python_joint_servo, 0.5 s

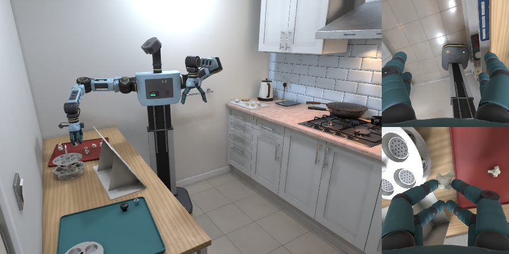R joints 54 99 -71 97 -87 74 0, 353 -550 158, -1 0 -100, -100 4 1, 18, tips 19 -17 130, 19 17 131, -19 8 128, -19 -8 128. L joints 123 32 -105 79 -64 98 -45, 514 161 408, 0 0 -100, 0 -100 0, 112, tips 19 66 131, 19 -66 131, -19 -66 131, -19 66 131. Torso joints 820. Base. Camera 1960 -152 760, -93 19 -33, 21 98 -3
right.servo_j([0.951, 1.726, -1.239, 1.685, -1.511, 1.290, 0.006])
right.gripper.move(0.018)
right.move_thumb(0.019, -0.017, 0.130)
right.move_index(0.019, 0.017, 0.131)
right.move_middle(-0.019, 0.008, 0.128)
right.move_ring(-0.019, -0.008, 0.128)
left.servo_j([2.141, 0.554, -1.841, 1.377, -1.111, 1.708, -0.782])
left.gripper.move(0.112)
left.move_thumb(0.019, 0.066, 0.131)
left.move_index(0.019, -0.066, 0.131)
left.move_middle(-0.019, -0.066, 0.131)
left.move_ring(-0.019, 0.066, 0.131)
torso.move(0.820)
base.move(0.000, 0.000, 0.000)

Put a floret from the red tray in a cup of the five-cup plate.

right.servo_j([1.097, 1.189, -1.091, 1.169, -1.741, 1.539, 0.133])
right.gripper.move(0.003)
right.move_thumb(0.019, -0.012, 0.129)
right.move_index(0.019, 0.007, 0.128)
right.move_middle(-0.019, 0.007, 0.128)
right.move_ring(-0.019, -0.007, 0.128)
left.servo_j([2.143, 0.559, -1.840, 1.385, -1.110, 1.708, -0.778])
